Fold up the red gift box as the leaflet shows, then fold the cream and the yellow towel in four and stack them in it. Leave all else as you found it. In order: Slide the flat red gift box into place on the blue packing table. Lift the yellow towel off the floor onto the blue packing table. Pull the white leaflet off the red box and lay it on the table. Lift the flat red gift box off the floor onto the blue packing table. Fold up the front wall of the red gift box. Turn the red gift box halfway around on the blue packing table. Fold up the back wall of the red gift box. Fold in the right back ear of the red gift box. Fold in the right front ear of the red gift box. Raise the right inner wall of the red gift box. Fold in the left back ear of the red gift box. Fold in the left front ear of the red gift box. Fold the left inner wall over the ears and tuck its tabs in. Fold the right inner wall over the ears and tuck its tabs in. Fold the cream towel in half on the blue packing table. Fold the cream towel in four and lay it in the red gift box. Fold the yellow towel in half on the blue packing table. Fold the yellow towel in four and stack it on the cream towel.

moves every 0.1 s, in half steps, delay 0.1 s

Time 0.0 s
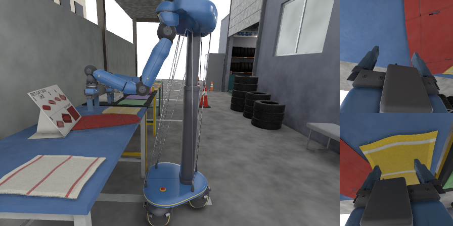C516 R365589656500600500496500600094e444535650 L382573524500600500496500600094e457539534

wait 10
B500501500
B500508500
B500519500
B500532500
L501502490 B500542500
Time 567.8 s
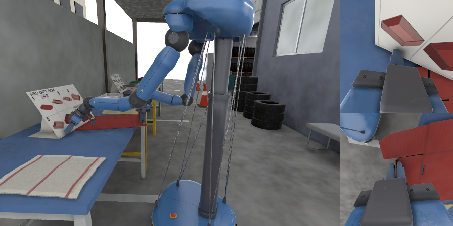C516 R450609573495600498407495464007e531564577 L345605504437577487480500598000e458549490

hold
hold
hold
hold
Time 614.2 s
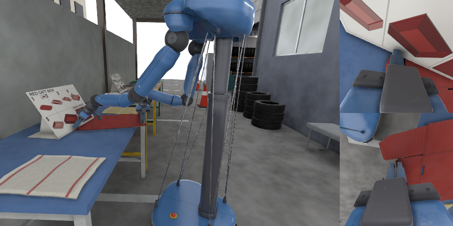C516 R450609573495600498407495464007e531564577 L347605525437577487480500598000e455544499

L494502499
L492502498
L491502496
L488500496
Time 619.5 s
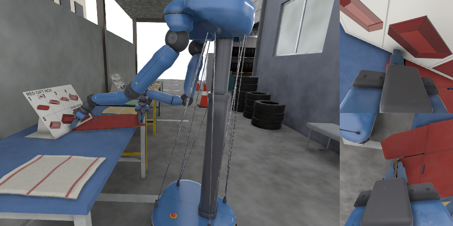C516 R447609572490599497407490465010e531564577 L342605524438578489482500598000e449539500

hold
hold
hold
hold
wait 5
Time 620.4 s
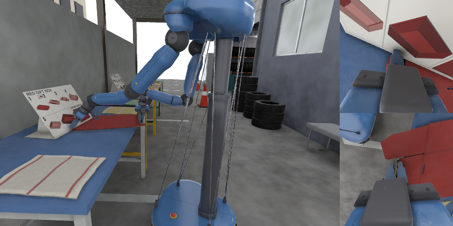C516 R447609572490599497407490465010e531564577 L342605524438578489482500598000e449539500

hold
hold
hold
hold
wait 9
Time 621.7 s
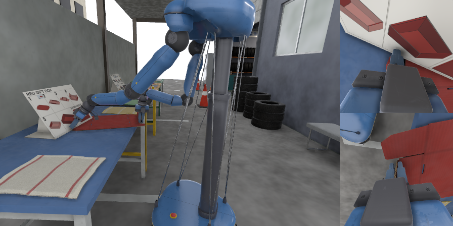C516 R447609572490599497407490465010e531564577 L342605524438578489482500598000e449539500

hold
hold
hold
hold
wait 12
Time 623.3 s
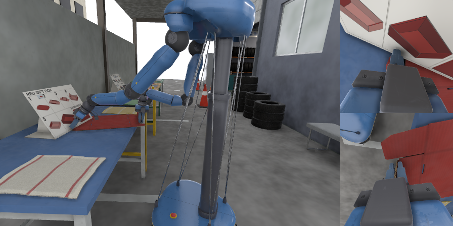C516 R447609572490599497407490465010e531564577 L342605524438578489482500598000e449539500

hold
hold
hold
hold
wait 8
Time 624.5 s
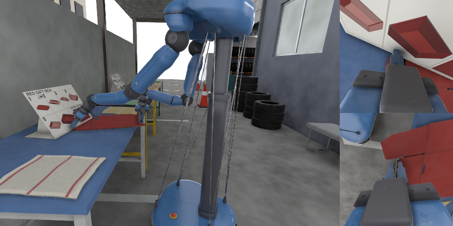C516 R447609572490599496407490465010e531564577 L342605524438578489482500598000e449539500

hold
hold
hold
hold
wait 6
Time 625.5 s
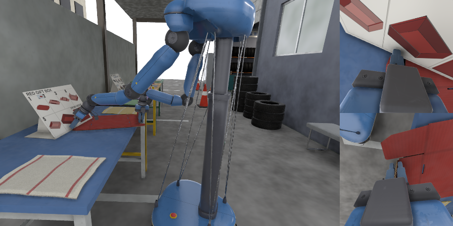C516 R447609572490599497407490465010e531564577 L342605524438578489482500598000e449539500

hold
hold
hold
hold
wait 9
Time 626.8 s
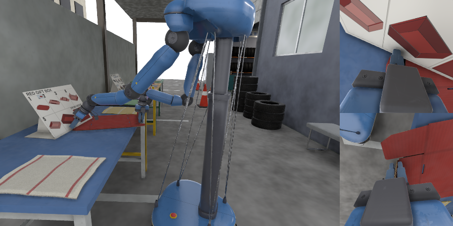C516 R447609572490599497407490465010e531564577 L342605524438578489482500598000e449539500

hold
hold
hold
hold
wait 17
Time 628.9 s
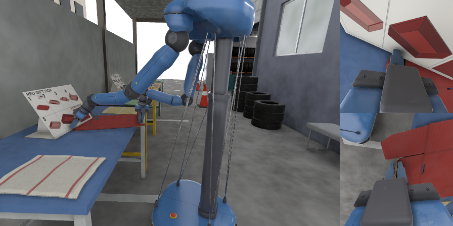C516 R447609572490599497407490465010e531564577 L342605524438578489482500598000e449539500

hold
hold
hold
hold
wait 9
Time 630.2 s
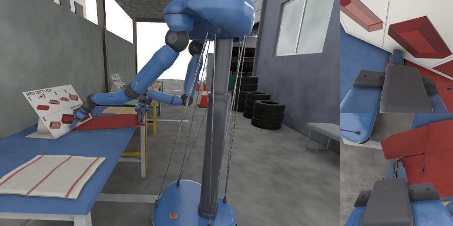C516 R447609572490599497407490465010e531564577 L342605524438578489482500598000e449539500

hold
hold
hold
hold
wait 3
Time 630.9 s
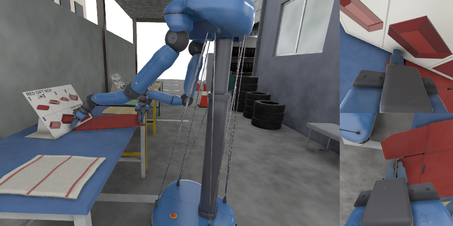C516 R447609572490599497407490465010e531564577 L342605524438578489482500598000e449539500

hold
hold
hold
hold
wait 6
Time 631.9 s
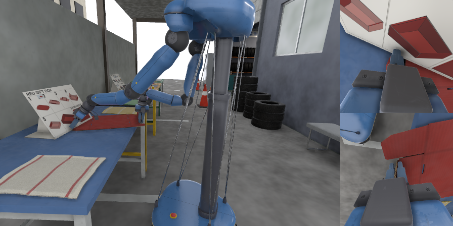C516 R447609572490599497407490465010e531564577 L342605524438578489482500598000e449539500

hold
hold
hold
hold
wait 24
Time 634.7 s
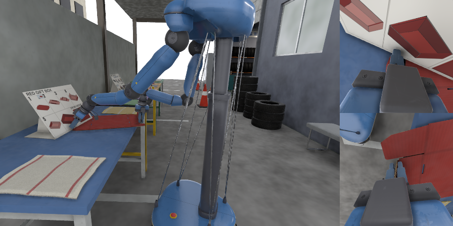C516 R447609572490599497407490465010e531564577 L342605524438578489482500598000e449539500

hold
hold
hold
hold
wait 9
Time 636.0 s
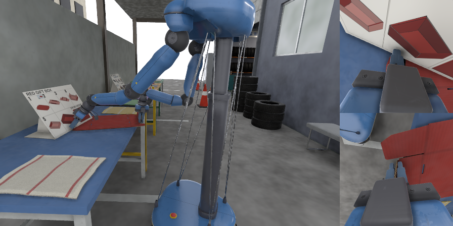C516 R447609572490599497407490465010e531564577 L342605524438578489482500598000e449539500

hold
hold
hold
hold
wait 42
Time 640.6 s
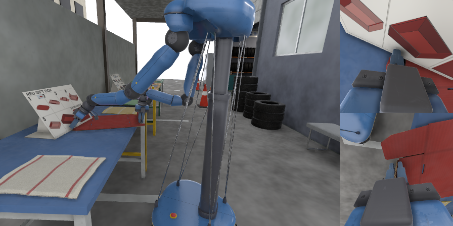C516 R447609572490599497407490465010e531564577 L342605524438578489482500598000e449539500

hold
hold
hold
hold
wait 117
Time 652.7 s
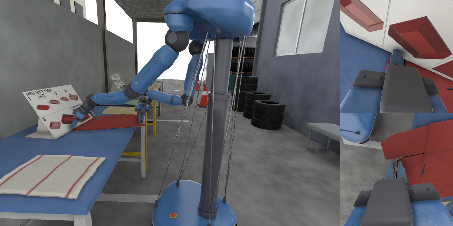C516 R447609572490599497407490465010e531564577 L342605524438578489482500598000e449539500

hold
hold
hold
hold
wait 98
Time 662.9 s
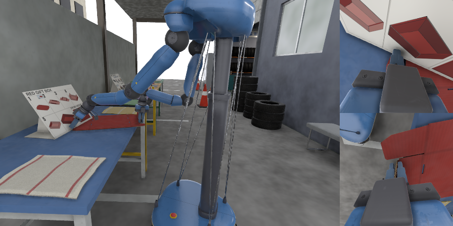C516 R447608572489599497407489465011e531564576 L342604524437577489482499598000e449539500

hold
hold
hold
hold
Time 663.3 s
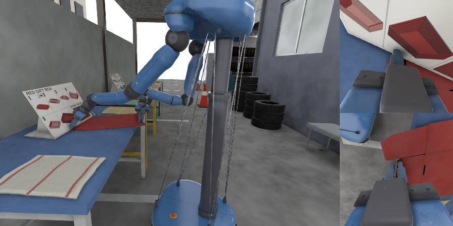C516 R447608572490599497407489465010e531564576 L342604524437577489482499598000e450539500

hold
hold
hold
hold
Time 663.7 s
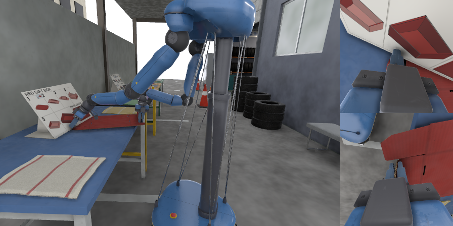C516 R447608572490599496407489465010e531564577 L342604524437577489482499598000e449539500

hold
hold
hold
hold
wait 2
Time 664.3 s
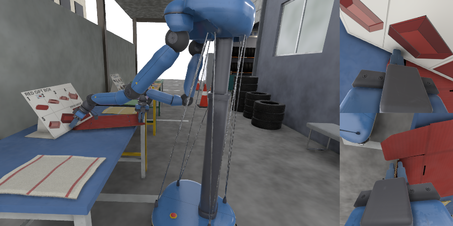C516 R447608572490599496407489465010e531564577 L342604524437577489482499598000e449539500

hold
hold
hold
hold
hold
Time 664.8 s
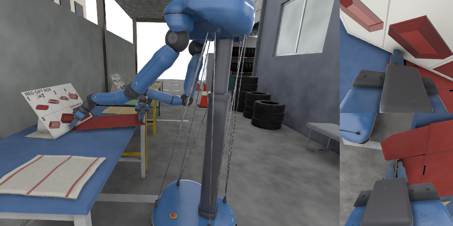C516 R447608572490599496407489465010e531564577 L342604524437577489482499598000e449539500

hold
hold
hold
hold
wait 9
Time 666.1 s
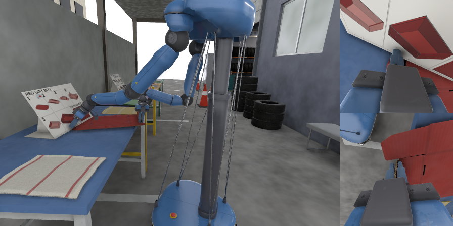C516 R447608572490599496407489465010e531564577 L342604524437577489482499598000e449539500

hold
hold
hold
hold
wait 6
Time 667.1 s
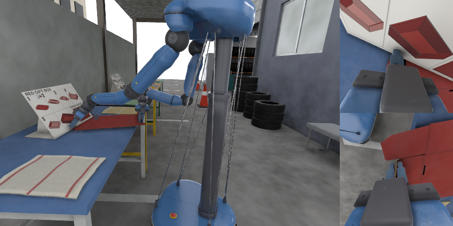C516 R447608572490599496407489465010e531564577 L342604524437577489482499598000e449539500

hold
L479508482
hold
hold
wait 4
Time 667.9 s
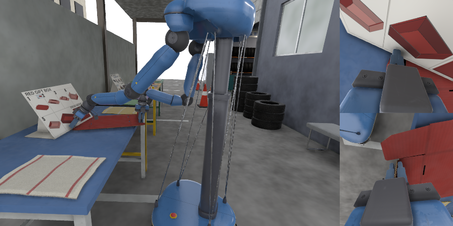C516 R447608572490599496407490465010e531564577 L342604524437577489482500598000e449539500

hold
hold
hold
hold
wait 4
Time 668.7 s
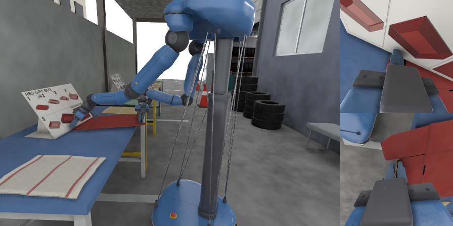C516 R447608572490599496407490465010e531564577 L342604524437577489482500598000e449539500

hold
hold
hold
hold
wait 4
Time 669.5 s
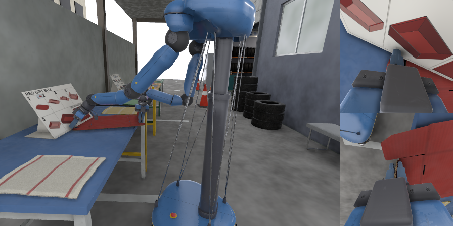C516 R447608572491599496407490465010e531564577 L342604524437577489482500598000e449539500

hold
hold
hold
hold
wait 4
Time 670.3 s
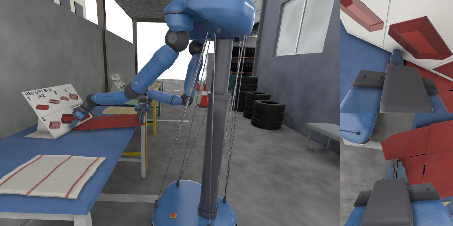C516 R447608572491599496407490465010e531564577 L342604524437577489482500598000e449539500

hold
hold
hold
hold
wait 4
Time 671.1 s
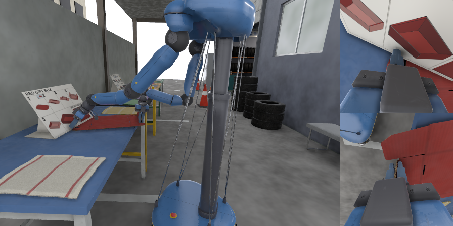C516 R447608572491599496407490465010e531564577 L342604524437577489482500598000e449539500

hold
hold
hold
hold
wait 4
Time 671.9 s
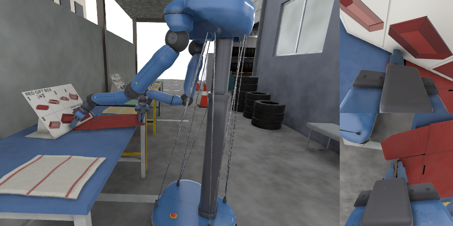C516 R447608572491599496407490465010e531564577 L342604524438577489482500598000e449539500

hold
hold
hold
hold
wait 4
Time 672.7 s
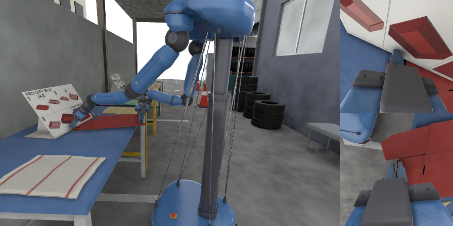C516 R447608572491599496407490465010e531564577 L342604524438577489482500598000e449539500

hold
hold
hold
hold
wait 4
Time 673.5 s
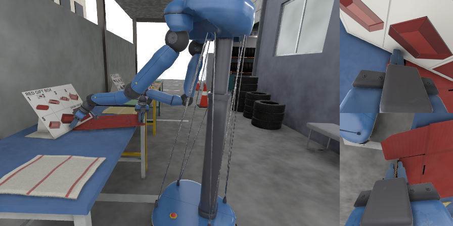C516 R447608572491599496407490465010e531564577 L342604524438577489482500598000e449539500

hold
hold
hold
hold
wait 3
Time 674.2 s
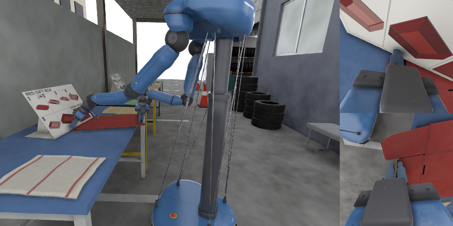C516 R447608572491599496407490465010e531564577 L342604524438577489482500598000e449539500

hold
hold
hold
hold
